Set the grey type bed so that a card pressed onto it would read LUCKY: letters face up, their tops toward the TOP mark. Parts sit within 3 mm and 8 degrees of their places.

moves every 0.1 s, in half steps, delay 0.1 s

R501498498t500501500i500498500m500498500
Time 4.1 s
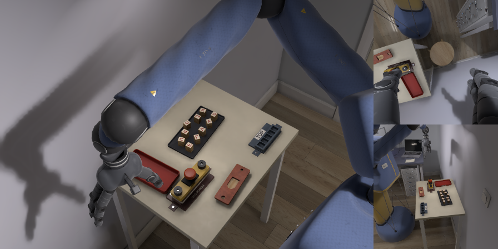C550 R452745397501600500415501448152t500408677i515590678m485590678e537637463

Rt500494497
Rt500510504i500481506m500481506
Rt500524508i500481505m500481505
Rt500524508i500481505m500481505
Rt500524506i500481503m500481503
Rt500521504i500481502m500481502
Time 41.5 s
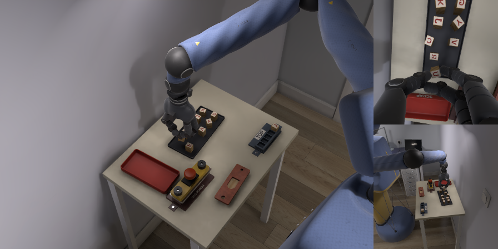C550 R484800492500600500586500448000t500479677i515517679m485486654e583675519

R530478500501536498500
R544484502499552497500
R558486505498572499500
R568490506500584500500e568518525
R576492507501592498500e569514521
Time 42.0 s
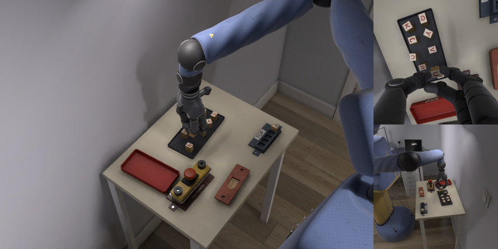C550 R496795494500600500551500414000t500479677i515517679m485486654e593675522

R576494505499596497500e571522522
R576496507499598497500e573524521
R578500507499600497500e576526519
R580500508499600497500e577524516
R576498507501596498500e570494505
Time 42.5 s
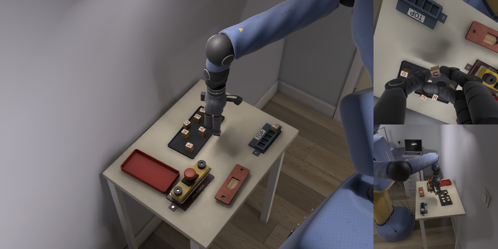C550 R517795496501600499465500406000t500479677i515517679m485486654e613679528

R576498507501596496500e568478498
R576496505499598496500e573496502
R580498506499600497500e583512503
R582498509501602498500e586518502
R582498509501602496500e589518501
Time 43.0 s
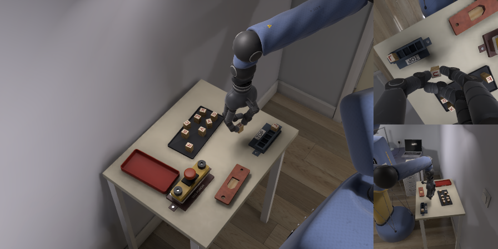C550 R538795499501600499404501471000t500479677i515517679m485486654e634678529

R576498505501598496500e583518499
R575500504501596496500e578516495
R568502506501586496500e568480485
R559502505501576498500e555452476
R547500503501564498500e547466480
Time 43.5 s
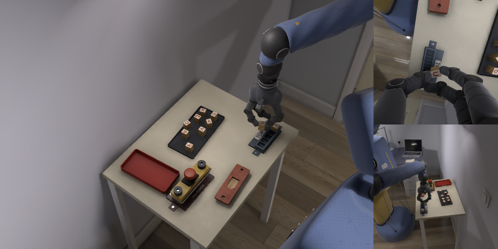C550 R558796501502600499416503554000t500479677i515517679m485486654e655680527

R540504501501552498500e542498489
R531506502501540498500
R523506501501528498500
R513504498501516498500
R505504498501508498500
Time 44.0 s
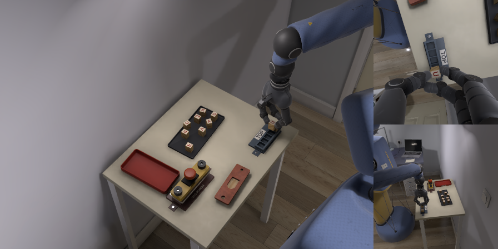C550 R567798502503600498444503583000t500479677i515517679m485486654e664676524

hold
R499500497
R499500497
hold
hold
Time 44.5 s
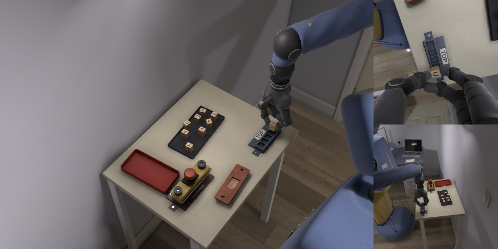C550 R568799502503600498445503584000t500479677i515517679m485486654e664677524

hold
R499508496503500503500
R501520496506498506500
R501522496506498506500
R501518498
R499514497
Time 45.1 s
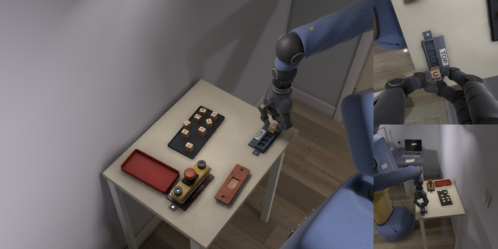C550 R568802502500600501445499583000t500479677i515517679m485486654e666680524

R499512497
R499512497
R499512497
R499510497
R501506498e508502501
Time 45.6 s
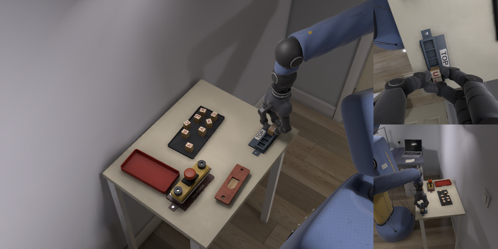C550 R568807502500600501445499583000t500479677i515517679m485486654e665683525

hold
hold
hold
Rt500496500i500502499
hold
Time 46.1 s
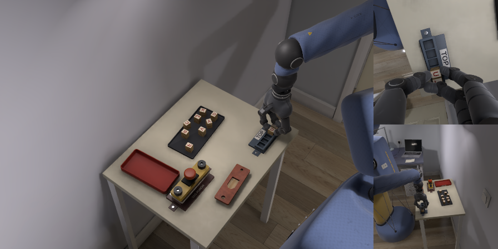C550 R568807502500600501445499583000t500479676i515518679m485486654e665683525

Rt500496500i500503499
Rt500499500i500504501
Rt500501500i500503501
hold
Rt500501500i500501500
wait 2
R499488497
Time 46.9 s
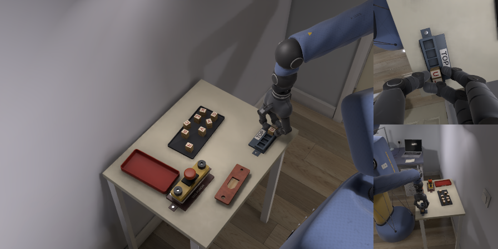C550 R568808502500600501445499583005t500476677i515522679m485485654e665683525

R497478497
R491470497500498500500
R481466500500490500500
R451470507500476500500
R418476512500462500500e423480510
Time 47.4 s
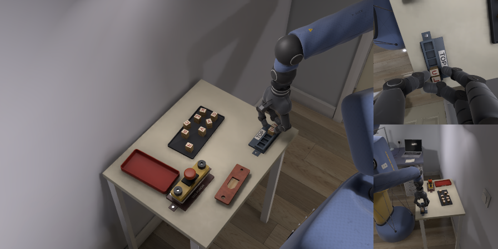C550 R566802502500600501442499581005t500476677i515522678m485485654e665680525

R387486514501448498500e392478514
R370492517501436498500e373482512
R361494518500432500500e369486506
R358494521500430500500e371488500
R360496520502432501500e371494494
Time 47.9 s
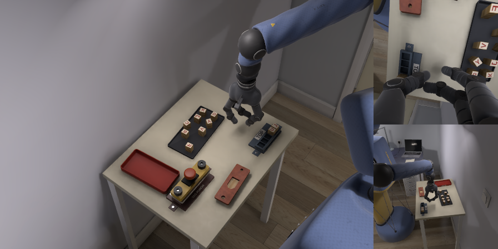C550 R536799507501600500410500544005t500476677i515522678m485485654e634674527

R360496520501432503500e373498488
R370498517501436503500e384494482
R383500515501442503500
R405502512502454501500
R431504510501466503500
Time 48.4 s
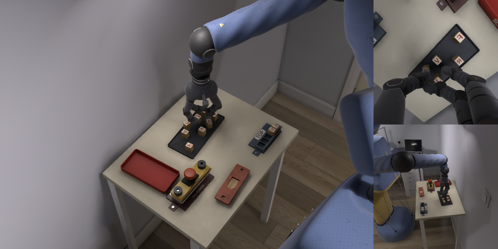C550 R500799512501600500401501484005t500476677i515522678m485485654e600671523

R458506505501478503500
R480506502501490503500
R494506500
R498504499
R501500498500500500500
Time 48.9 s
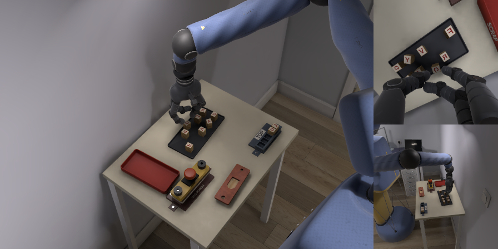C550 R489802514500600500406500467005t500476677i515522678m485485654e590673521

hold
R499498497
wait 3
R501506498
R501516498
R499522497503500499500e489512501
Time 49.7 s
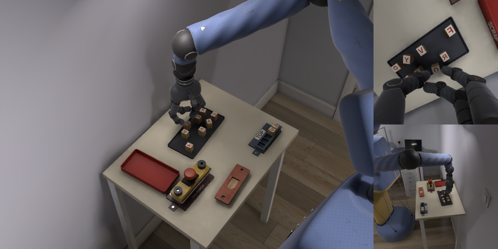C550 R489803514500600500406500467005t500476677i515522678m485485654e590673521

R499522497e487512500
R499518496e493512502
R501512498
R499504497
hold
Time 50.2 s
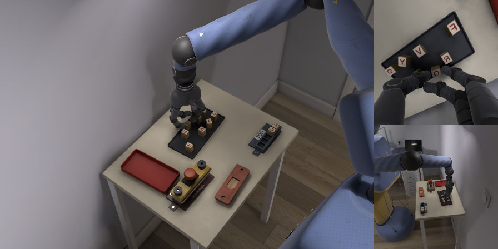C550 R489808514500600501406501467005t500476677i515522678m485485654e588676521

hold
hold
Rt500504500i500497501
hold
Ri500497500
Ri500495499
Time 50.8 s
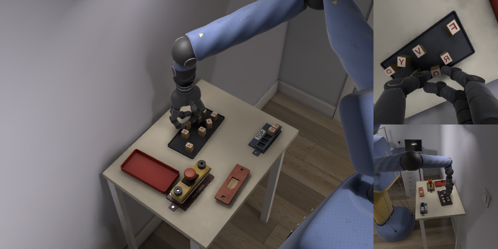C550 R489809514500600501406501467003t500478677i515521679m485486654e588676521

Ri500495499
hold
Rt500503499i500495499
Rt500505498i500495498
Rt500507498i500494498
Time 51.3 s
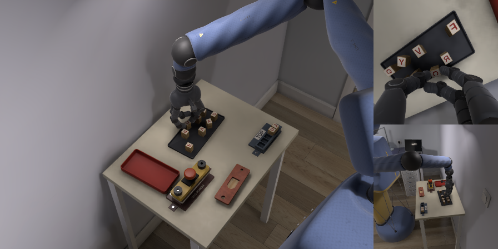C550 R489809514500600501406501467001t500478677i515518679m485486654e588676521

hold
Rt500507498
Rt500507498
R501496498
R501486498
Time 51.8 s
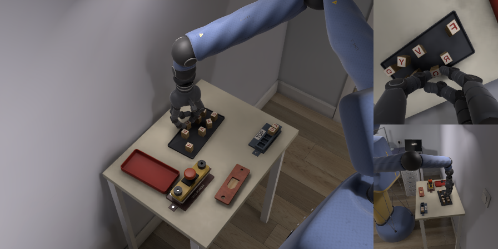C550 R489809514500600501406501467000t500479677i515517679m485486654e588676521

R501474498
R501460496500498500500
R506452496500494500500
R529454489500480500500
R556460483500462500500e552462501
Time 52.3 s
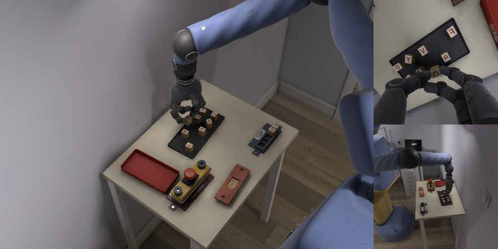C550 R490800514500600501407500463000t500479677i515517679m485486655e590672520

R591472476500440500500e579458504
R617482468500422500500e599460506
R631490464500412500500e610466506
R636496462500408500500e615474503
R638500462501408498500e616480500
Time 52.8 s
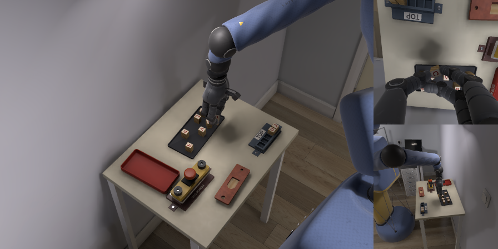C550 R519795507498600501449500414000t500479677i515517679m485486655e613660521

R635498464501408498500e616480493
R628498465501412498500e613488492
R617502468501420498500e608502493
R596506472499434497500e600534505
R573508478499450497500e584564514
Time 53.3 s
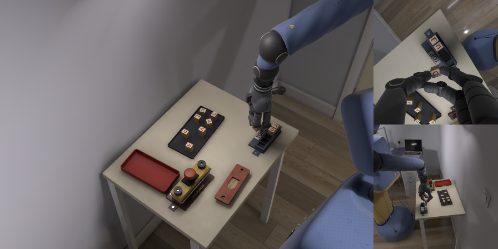C550 R553796498497600501526501403000t500479677i515517679m485486655e645656519

R544510488501470498500e558560516
R523510493501484498500e530544510
R506506496e510524508
R499506496
hold
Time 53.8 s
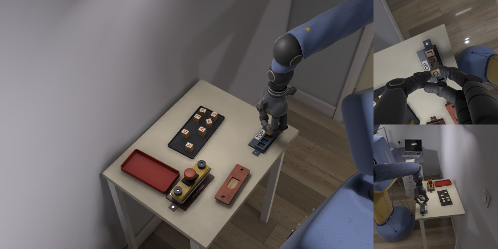C550 R562798496498600500545501411000t500479677i515517679m485486655e658667522

hold
hold
R501508498
R500520500500498500500
R500522500
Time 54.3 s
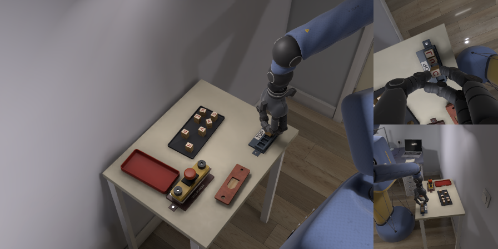C550 R562800496498600500545501411000t500479677i515517679m485486655e658668522

R499518497
R499512497
R499510497
R499512497
R499514497
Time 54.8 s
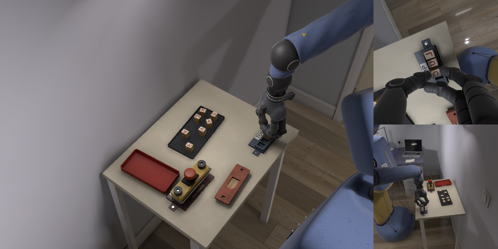C550 R562805496498600500546501411000t500479677i515517679m485486655e657671524

R499512497
R499506497
hold
hold
Rt500497499i500502499
hold
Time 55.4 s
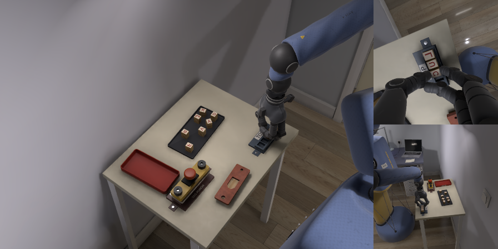C550 R562807496498600500546501411000t500479677i515517679m485486655e656673525

Ri500503499
Rt500497500i500504500
Rt500499501i500503501
hold
Rt500501500i500501500
hold
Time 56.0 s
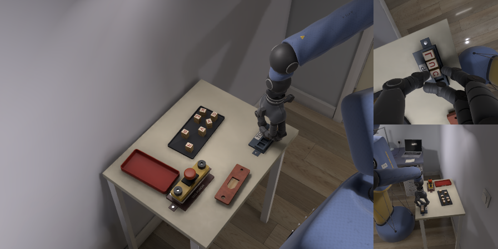C550 R562808496498600500546501411006t500475677i515522679m485485654e656674525

hold
R501488498
R499478497
R489470502500498500500e496482492
R471466511501494498500e482478496
R434468532501486498500e449478502
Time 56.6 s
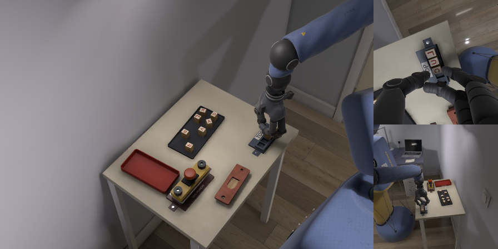C550 R560803497498600500547501412006t500476677i515522678m485485654e656671524

R398476552501478498500e416482505
R372484566501474498500e390488507
R362492571502472501500e382496504
R360494570502470501500e379500501
R367498569502470501500e377508496
